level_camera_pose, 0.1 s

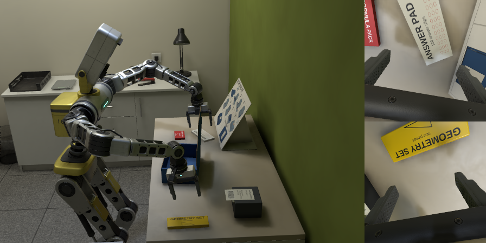R -11 964 1399, 19 98 -2, -98 19 9, 92. L 73 967 2080, 12 99 -1, 99 -12 -10, 108. Base. Camera 1059, -1 41 91, 100 3 0
R497741600519598498402519509092 L518742770512599499599488490108 B500500500

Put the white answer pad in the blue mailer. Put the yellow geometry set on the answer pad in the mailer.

R498742596515599499409515538095 L520742774506600499598494518108
